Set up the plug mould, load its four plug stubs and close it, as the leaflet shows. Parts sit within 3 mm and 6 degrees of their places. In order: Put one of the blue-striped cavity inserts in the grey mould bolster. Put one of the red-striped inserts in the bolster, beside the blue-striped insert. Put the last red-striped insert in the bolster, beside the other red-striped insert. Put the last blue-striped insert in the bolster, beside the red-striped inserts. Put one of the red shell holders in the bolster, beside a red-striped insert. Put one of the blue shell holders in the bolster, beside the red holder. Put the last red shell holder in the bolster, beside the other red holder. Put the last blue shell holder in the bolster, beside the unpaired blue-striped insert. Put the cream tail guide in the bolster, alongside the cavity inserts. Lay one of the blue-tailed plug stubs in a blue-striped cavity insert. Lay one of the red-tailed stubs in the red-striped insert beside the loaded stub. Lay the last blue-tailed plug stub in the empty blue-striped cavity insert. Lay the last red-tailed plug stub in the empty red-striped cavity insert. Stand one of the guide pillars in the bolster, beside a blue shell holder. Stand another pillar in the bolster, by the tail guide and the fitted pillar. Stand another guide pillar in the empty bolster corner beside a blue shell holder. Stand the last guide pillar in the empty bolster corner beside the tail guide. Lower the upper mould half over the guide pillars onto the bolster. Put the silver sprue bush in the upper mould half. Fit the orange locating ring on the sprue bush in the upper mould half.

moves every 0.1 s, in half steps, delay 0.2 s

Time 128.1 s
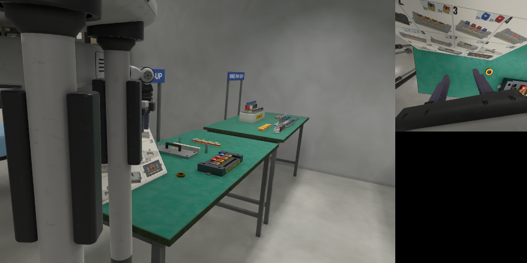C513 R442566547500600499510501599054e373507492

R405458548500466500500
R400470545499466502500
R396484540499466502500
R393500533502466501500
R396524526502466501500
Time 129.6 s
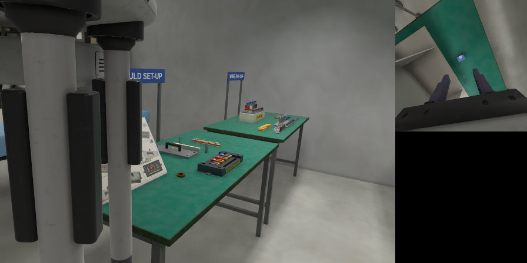C513 R381593562500600499426501567054e354519478

R497592501500474500500
R500568500500482500500
R501546498502490501500
R500522500
hold
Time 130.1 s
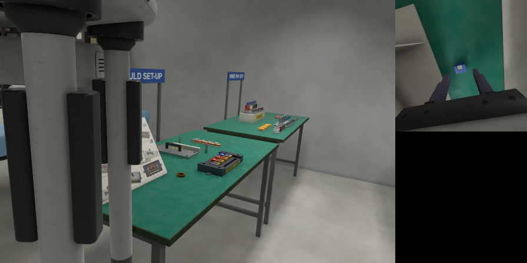C513 R380616562500600499413500549054e353531480

hold
hold
R501516498
R501534494
R501540494
R501530498
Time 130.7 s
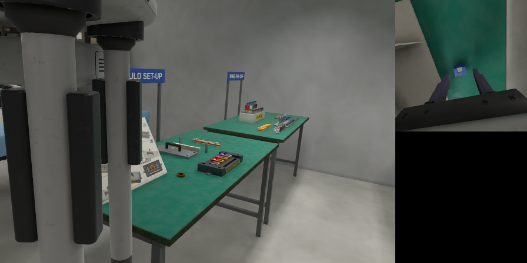C513 R380620562500600500412500548054e354533480

R500518500
hold
hold
R500498500500500500460
R500498500498500499460
R500500500498500499460
